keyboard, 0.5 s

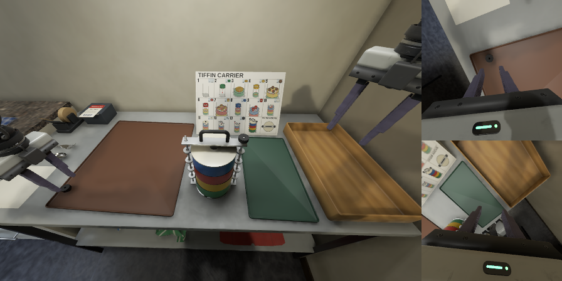R 339 228 260, 0 100 0, 60 0 -80, 60. L -497 430 237, 1 100 0, 19 0 98, 44. Base. Head 0 45. Camera 502, 0 71 71, 100 0 0

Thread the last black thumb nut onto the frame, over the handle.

L> a29 f15 w1 q7
